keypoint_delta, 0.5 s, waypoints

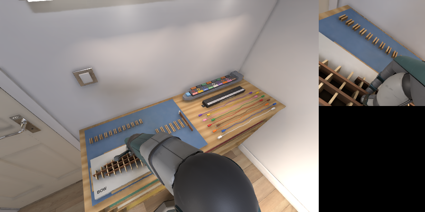R -158 680 255, -5 97 -24, -41 20 89, 0, tips 16 39 124, 17 54 125, 7 45 65. Base. Head 52 49. Camera 1562, 0 75 66, 100 0 0

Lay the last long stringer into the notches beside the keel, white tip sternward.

R500505501500499498500499498t500506498i501495498m500500500 B500500500
